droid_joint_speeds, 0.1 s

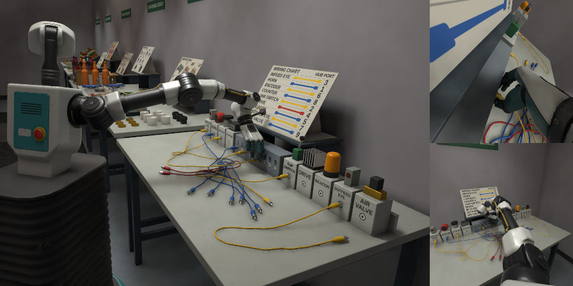R joints -37 119 43 -75 82 -72, 367 -726 63, 2 -2 -100, -78 -62 -1, 23, tips 15 28 124, 24 66 125, 6 66 125, -10 41 64, -22 39 57. Torso joints 193. Base. Camera -973 -847 522, 93 21 -29, 23 -97 3

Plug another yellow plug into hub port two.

[1.06, -0.28, 0.90, -0.72, 0.77, 0.92, 0.76, 0.000, 0.000, 0.000, 0.000, 0.000, 0.000, 0.000, 0.000, 0.000, 0.000, 0.000, 0.000, 0.000, 0.000, 0.000, 0.000, 0.000, 0.000, 0.00]
